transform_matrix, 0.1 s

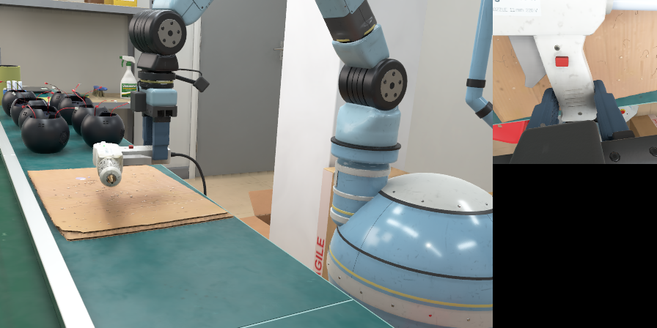R 533 523 91, 0 0 -100, 72 -70 0, 43. Camera 102 1416 316, 26 -94 -24, -96 -28 6
matrix: 0.698 0.716 0.001 0.533 0.716 -0.698 0.003 0.523 0.003 -0.002 -1.000 0.091; gripper: 0.043

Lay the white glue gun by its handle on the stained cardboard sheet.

matrix: 0.698 0.716 0.006 0.577 0.716 -0.698 0.007 0.491 0.009 -0.001 -1.000 0.091; gripper: 0.033
